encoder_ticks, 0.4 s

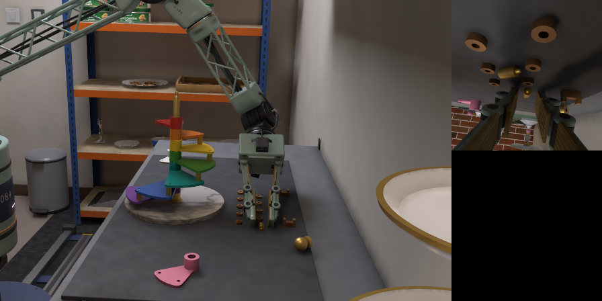R joints 1 58 88 -74 64 142, 910 -313 816, 1 -87 -50, 100 1 0, 31. Torso joints 19. Base. Camera 853 -1413 1293, -3 96 -28, 100 4 3
2063,2711,3047,1209,2780,3662,31,19,0,0,2048

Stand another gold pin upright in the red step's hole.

2063,2710,3048,1208,2779,3663,0,19,0,0,2048
